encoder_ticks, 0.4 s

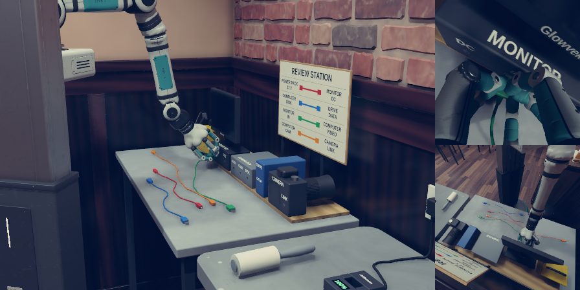R joints 28 76 91 34 -31 103, 586 -358 52, 40 -53 -74, -91 -31 -27, 12, tips 0 -14 139, 6 -3 136, 8 10 139, -3 16 140, -14 -13 141. Torso joints 872. Base. Camera -1182 -823 550, 94 24 -24, 25 -97 -1
2364,2914,3084,2436,1699,3223,12,0,-14,139,6,-3,136,8,10,139,-3,16,140,-14,-13,141,872,0,0,2048

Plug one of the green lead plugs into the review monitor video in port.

2364,2912,3086,2436,1698,3223,0,0,-12,138,4,-1,134,2,3,133,-2,1,132,-2,1,132,872,0,0,2048
